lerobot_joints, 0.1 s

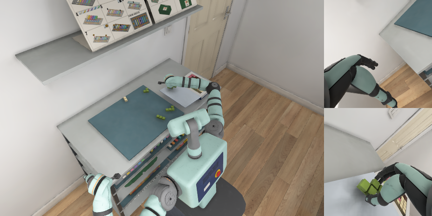R joints 97 81 -72 94 95 -122 140, 612 -438 95, 8 -17 -98, 41 -89 19, 39, tips 13 13 104, 18 65 105, 3 65 105. L joints -28 84 89 128 138 -118 74, 338 419 197, 0 0 -100, -100 -10 0, 81, tips 13 10 103, 18 -89 104, 3 -90 105. Torso joints 134. Base. Camera -111 500 1134, 44 -51 -74, -73 -68 3
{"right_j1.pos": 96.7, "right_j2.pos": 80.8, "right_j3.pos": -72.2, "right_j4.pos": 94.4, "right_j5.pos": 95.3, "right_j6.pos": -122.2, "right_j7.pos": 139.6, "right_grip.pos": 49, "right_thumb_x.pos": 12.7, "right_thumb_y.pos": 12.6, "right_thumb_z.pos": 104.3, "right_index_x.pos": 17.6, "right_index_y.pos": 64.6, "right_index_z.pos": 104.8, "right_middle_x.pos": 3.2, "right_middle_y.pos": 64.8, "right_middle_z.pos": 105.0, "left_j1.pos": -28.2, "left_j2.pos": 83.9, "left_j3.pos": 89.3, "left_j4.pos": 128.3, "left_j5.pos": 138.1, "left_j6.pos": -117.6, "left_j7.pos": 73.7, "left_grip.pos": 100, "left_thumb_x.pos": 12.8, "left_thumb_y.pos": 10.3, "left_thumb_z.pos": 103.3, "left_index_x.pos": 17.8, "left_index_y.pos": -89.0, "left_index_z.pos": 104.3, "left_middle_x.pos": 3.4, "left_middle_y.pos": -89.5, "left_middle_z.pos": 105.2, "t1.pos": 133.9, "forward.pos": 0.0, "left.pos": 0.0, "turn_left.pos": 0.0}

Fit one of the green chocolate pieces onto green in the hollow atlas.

{"right_j1.pos": 95.1, "right_j2.pos": 82.4, "right_j3.pos": -72.4, "right_j4.pos": 88.3, "right_j5.pos": 93.1, "right_j6.pos": -121.3, "right_j7.pos": 138.6, "right_grip.pos": 30, "right_thumb_x.pos": 12.8, "right_thumb_y.pos": 17.7, "right_thumb_z.pos": 103.8, "right_index_x.pos": 17.6, "right_index_y.pos": 61.7, "right_index_z.pos": 104.4, "right_middle_x.pos": 3.3, "right_middle_y.pos": 62.6, "right_middle_z.pos": 104.6, "left_j1.pos": -28.3, "left_j2.pos": 83.9, "left_j3.pos": 89.3, "left_j4.pos": 128.3, "left_j5.pos": 138.1, "left_j6.pos": -117.7, "left_j7.pos": 73.7, "left_grip.pos": 100, "left_thumb_x.pos": 12.8, "left_thumb_y.pos": 10.3, "left_thumb_z.pos": 103.3, "left_index_x.pos": 17.8, "left_index_y.pos": -89.0, "left_index_z.pos": 104.3, "left_middle_x.pos": 3.4, "left_middle_y.pos": -89.5, "left_middle_z.pos": 105.2, "t1.pos": 133.9, "forward.pos": 0.0, "left.pos": 0.0, "turn_left.pos": 0.0}
